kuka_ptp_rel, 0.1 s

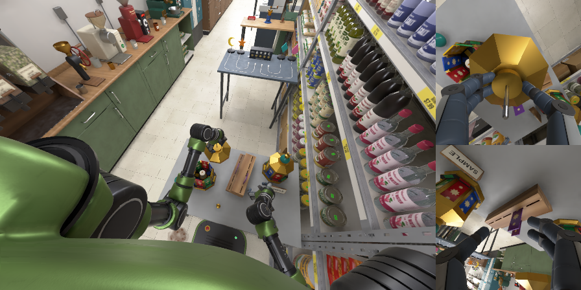R joints -37 -31 122 -57 -64 -76, 385 -126 211, 50 15 -85, -67 70 -26, 62, tips 0 -40 145, 12 39 147, -12 39 147. L joints -4 2 116 24 -78 145, 531 144 292, 11 -2 -99, 75 -65 9, 40, tips 0 28 145, 12 -29 147, -12 -29 146. Torso joints 813. Base. Camera 101 19 1006, 52 15 -84, 27 -96 0

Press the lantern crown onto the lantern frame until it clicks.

R: GRIP(62.4)
L: PTP_REL {A1 2.05, A2 -2.92, A3 3.84, A4 1.16, A5 -0.63, A6 -1.79}
L: GRIP(24.5)
